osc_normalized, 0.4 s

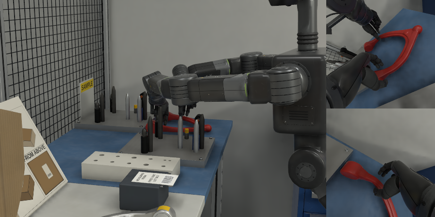R 617 -302 41, 4 2 -100, 16 -99 -1, 46, tips 15 17 124, 24 77 125, 6 78 125, -10 40 66, -22 39 59. L 612 -97 44, 4 1 -100, -28 96 0, 46, tips 15 -17 124, 24 -77 126, 7 -77 125, -10 -40 66, -21 -39 59. Base. Camera -328 1572 562, 48 -85 -23, -87 -49 0

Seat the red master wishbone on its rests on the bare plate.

[0.002, -0.001, -0.051, 0.000, 0.000, 0.000, 0.04, 0.000, 0.000, 0.000, 0.000, 0.000, 0.000, 0.000, 0.000, 0.000, 0.000, 0.000, 0.000, 0.000, 0.000, 0.000, 0.006, -0.001, -0.055, 0.000, 0.000, 0.000, 0.04, 0.000, 0.000, 0.000, 0.000, 0.000, 0.000, 0.000, 0.000, 0.000, 0.000, 0.000, 0.000, 0.000, 0.000, 0.000, 0.000, 0.000, 0.000]
